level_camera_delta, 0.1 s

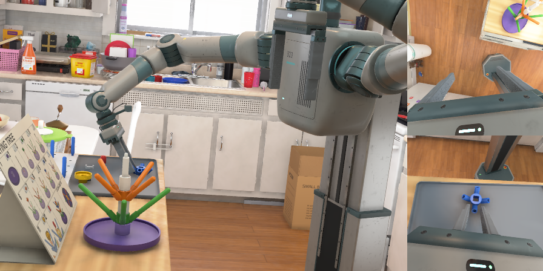R -200 609 2108, 50 87 -2, -3 0 -100, 31. L 202 176 1314, 0 100 0, -42 0 91, 128. Camera 1519, 2 22 98, 100 -9 0

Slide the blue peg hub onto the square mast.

R500499500499500500469 L500500500500500500500
